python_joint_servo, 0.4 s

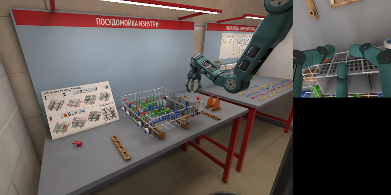R joints 24 14 104 -29 -80 -141, 461 -240 193, 9 -11 -99, -38 91 -13, 27, tips 0 -22 153, 19 11 153, -19 11 153. Torso joints 828. Base. Camera 135 744 505, 57 -75 -34, -81 -59 -4
arm.servo_j([0.424, 0.249, 1.810, -0.509, -1.391, -2.466])
arm.gripper.move(0.027)
arm.move_thumb(0.000, -0.022, 0.153)
arm.move_index(0.019, 0.011, 0.153)
arm.move_middle(-0.019, 0.011, 0.153)
torso.move(0.828)
base.move(0.000, 0.000, 0.000)

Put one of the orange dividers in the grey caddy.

arm.servo_j([0.663, 0.330, 1.626, -0.431, -1.308, -2.528])
arm.move_index(0.020, 0.011, 0.153)
arm.move_middle(-0.019, 0.011, 0.152)
